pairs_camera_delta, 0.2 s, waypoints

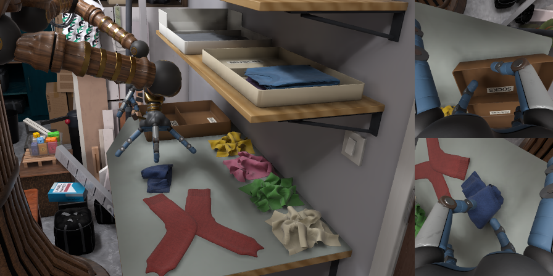R -197 73 1501, 7 98 -20, -14 21 97, 51, tips 0 -35 179, 146 0 157, 0 35 179, -146 0 158. L -305 -132 1818, -3 91 41, -82 -25 51, 50, tips 0 35 179, 146 0 158, 0 -35 179, -146 0 157. Camera 1552, 3 -91 -41

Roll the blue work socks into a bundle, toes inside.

R: position x=-1 y=+11 z=+7 rotation rx=-3.5 ry=-1.2 rz=-1.1 grip=+1 thumb thumb_x=+0 thumb_y=+0 thumb_z=+0 index index_x=+0 index_y=+0 index_z=+0 middle middle_x=+0 middle_y=+0 middle_z=+0 ring ring_x=+0 ring_y=+0 ring_z=+0 | L: position x=+0 y=+0 z=-1 grip=+1 thumb thumb_x=+0 thumb_y=+0 thumb_z=+0 index index_x=+0 index_y=+0 index_z=+1 middle middle_x=+0 middle_y=+0 middle_z=+0 ring ring_x=+0 ring_y=+0 ring_z=+0
